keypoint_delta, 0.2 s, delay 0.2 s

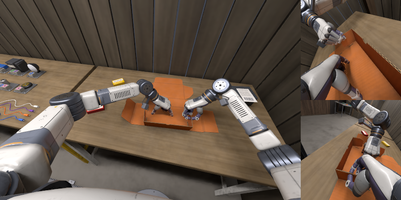R 208 533 344, -6 95 -32, -99 -1 17, 0, tips 19 35 106, 20 49 106, 6 46 65, -10 42 56, -22 41 51. L 74 579 413, 1 100 1, -99 1 13, 72, tips 15 13 123, 14 -104 124, 6 -43 74, -10 -40 66, -22 -39 59. Base. Camera 592, 0 74 67, 100 0 0

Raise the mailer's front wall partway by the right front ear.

R504524532497489474497489474t500517490i503489491m500499499r499501499l500501499 L499515500512500496483501499t502485504i502513504m500500500r500500500l500500500 B500500500
